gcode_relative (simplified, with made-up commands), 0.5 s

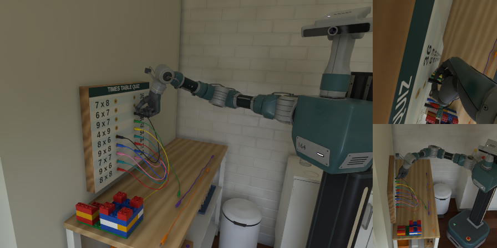R 645 -418 290, 76 22 -61, -40 -58 -71, 2, tips 16 34 107, 19 56 108, 7 45 63, -10 43 56, -22 42 51. Base. Camera 667 543 511, -24 -93 -26, -97 24 5

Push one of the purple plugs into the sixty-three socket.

G91 G1 X-0.3 Y0.2 Z0.3 A0.0 B0.0 C0.0 S11.5
M100 (thumb) 1.0 -4.1 -0.1
M100 (index) -1.0 8.4 -0.1
M100 (middle) 0.0 -1.0 6.1
M100 (ring) 0.1 -1.5 5.4
M100 (little) 0.6 -2.2 5.2
M100 (base) -0.2 0.2 0.0
